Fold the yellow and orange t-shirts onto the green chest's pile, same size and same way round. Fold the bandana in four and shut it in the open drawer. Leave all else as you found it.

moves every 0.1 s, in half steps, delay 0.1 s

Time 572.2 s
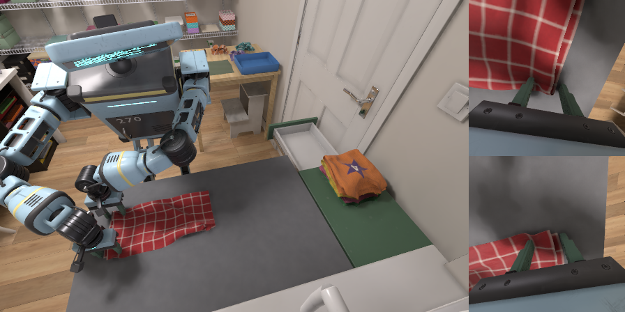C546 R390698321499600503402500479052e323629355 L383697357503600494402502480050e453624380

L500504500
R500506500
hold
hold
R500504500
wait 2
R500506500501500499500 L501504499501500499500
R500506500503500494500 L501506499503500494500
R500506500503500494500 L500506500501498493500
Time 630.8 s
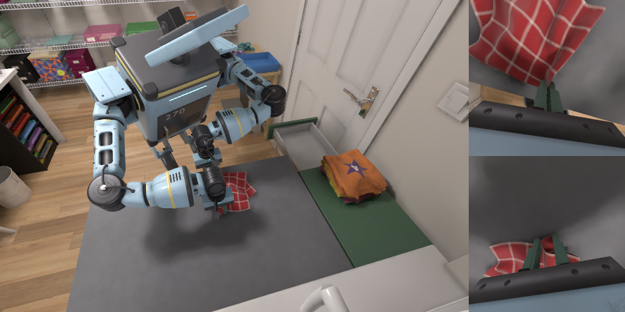C546 R485698360505600502403506475023e407636343 L475689401508599493405505468004e538617437

R506504500499500499500
R506504500500500497494
R506504500
R504504501500500500496
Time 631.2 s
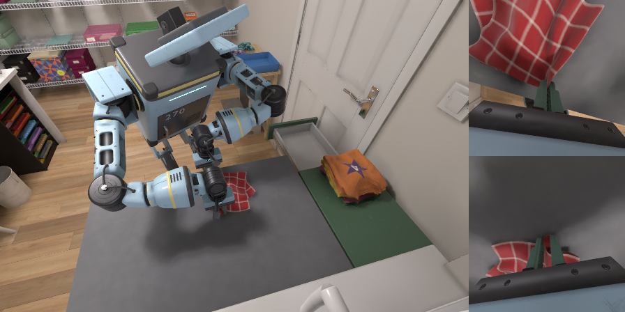C546 R486698360506600502404507474014e407636343 L475689401508599493405505468004e537617437

R507504501
R506504500501500499497
R506504500
R504504501500502497495
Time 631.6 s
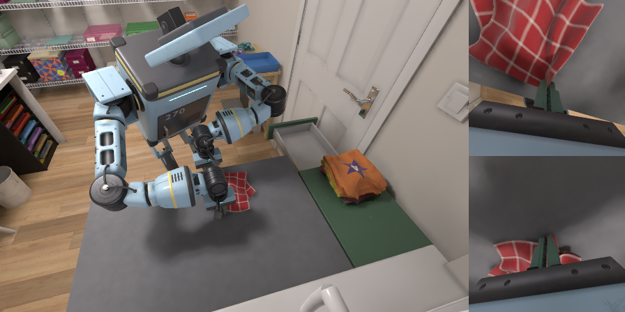C546 R487697360507600502404507474004e408636343 L475689401508599493405505468004e538617437

R506504500
hold
R503504500
hold
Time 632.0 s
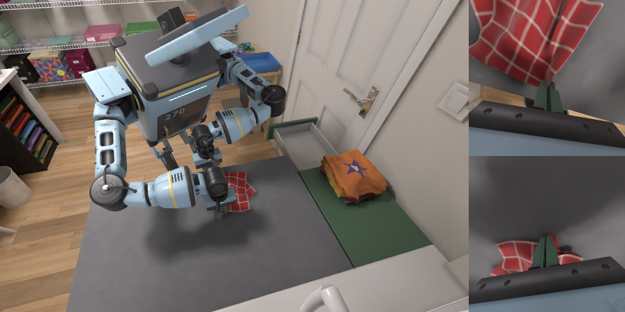C546 R488697361508600502403508475001e408636344 L475689401508599493405505468004e537617437

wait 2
R497494500501500501500
R494484500
R494476500501498504500
R494474500
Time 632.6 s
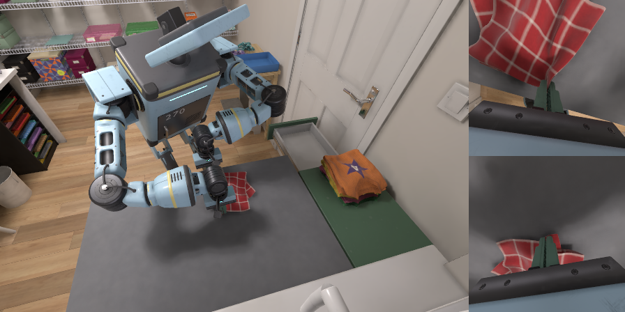C546 R487695361507600503403507475001e408636343 L475689401508599493405505468004e538617437

R494474500501500504500
R494478500
R497486500501500501500
R497494500
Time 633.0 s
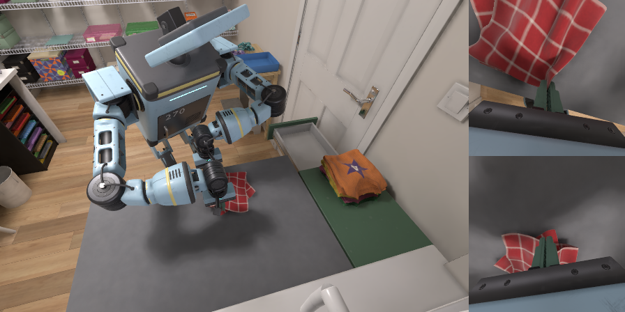C546 R486690361504600504403505475001e408633343 L475689401508599493405505468004e538617437

hold
hold
hold
R499516499497500503500
R497530497494500506500
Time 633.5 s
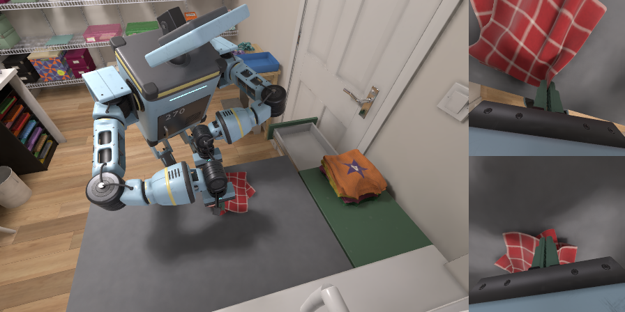C546 R486690360504600504403505475001e408633343 L475689401508599493405505468004e538617437

R496534499494500506500
R496530499496500504500
R497520500497500503500
hold
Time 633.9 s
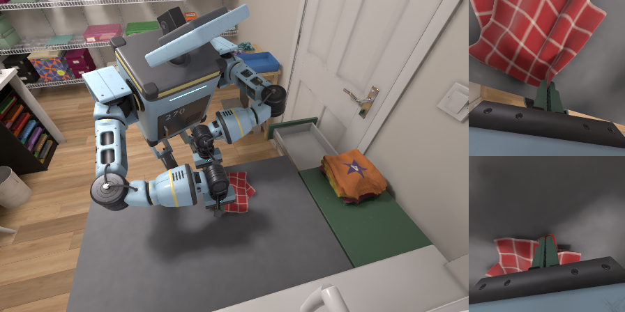C546 R485696360500600501403501475001e410635343 L475689401508599493405505468004e538617437

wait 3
R500502500
hold
R500504500
R500504500
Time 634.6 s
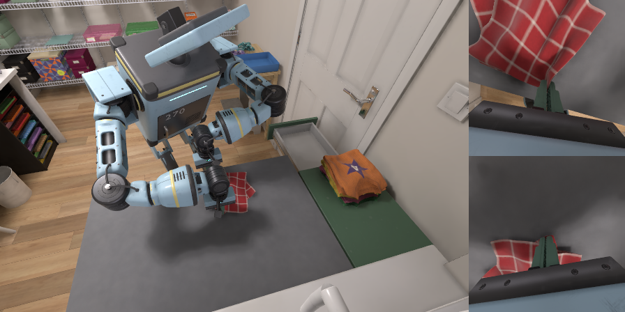C546 R485697360500600500403500475001e410635344 L475689401508599493405505468004e538617437

hold
R496502499500504500500
R487502496500510500500
R477504494501514501500
R475502494501516501500
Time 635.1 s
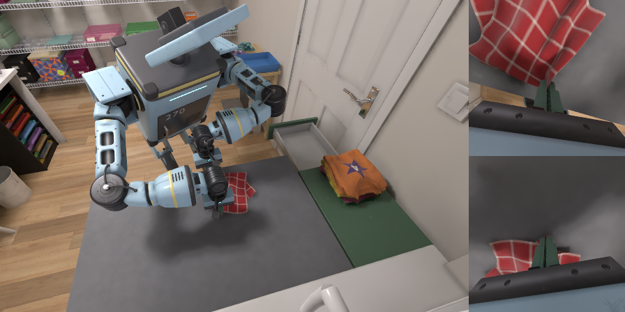C546 R483697360500600500402500481001e408636343 L475689401508599493405505468004e538617437

R475502494499516501500
R476504496499514501500
R476502496500514500500
R475502497500516500500
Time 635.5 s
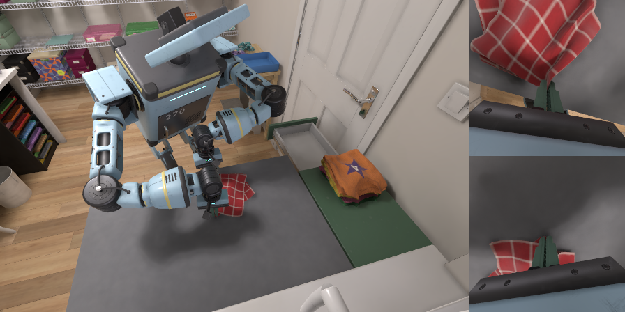C546 R479697359500600500400500490001e404636343 L475689401508599493405505468004e538617437

R475504497500516500500
R476502499501514501500
R476502499500514503500
R476504499499516501500
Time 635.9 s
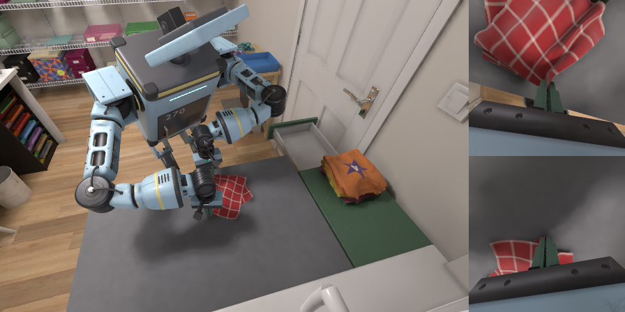C546 R473697359500600500400500503001e398636342 L475689401508599493405505468004e538617437

R475502500500516500500
R473502502500516500500
R475504503500514503500
R476502502500514503500
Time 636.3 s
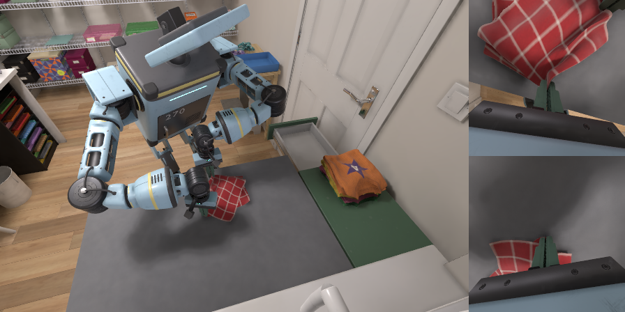C546 R469697359501600500401501513001e394637342 L475689401508599493405505468004e538617437

R482502502500512500500
R489504500500506500500
hold
hold
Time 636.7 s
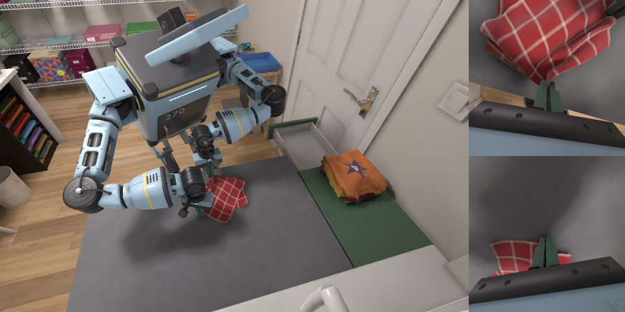C546 R466697359501600500402501520001e390637342 L475689401508599493405505468004e538617437

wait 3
R497476497504502501500 L500496500501506501500
R496450493510504501510 L501488499503512500500
R500442486516504496507 L506476494503518500500
R503448480518506493511 L508466489501522499500
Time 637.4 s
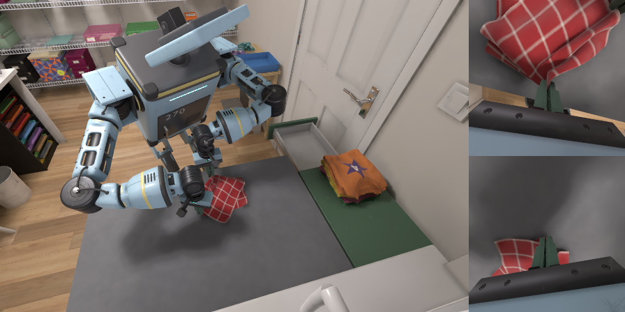C546 R465692359500600504402499521001e390635341 L475688400507600494404505472004e538616437

R507456476520508491500 L513454482501522496500
R511462474520508491506 L517446480500520494500
R514466474518506490500 L517442480501520496500
R517468480518506490505 L518440482501520496500
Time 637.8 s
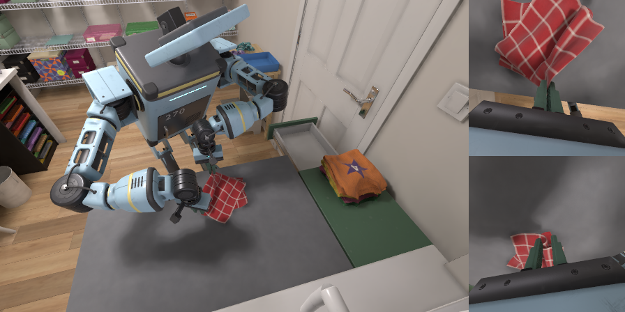C546 R467682354507598518404502527018e386631340 L477678397509599493401508488004e538610437

R518466484520508491500 L521440482500518497500e503456506
R520464491521508490504 L521442482499518496500
R523462497521506487500 L523442483499520496500
R523466500523506489505 L525444486500520497500
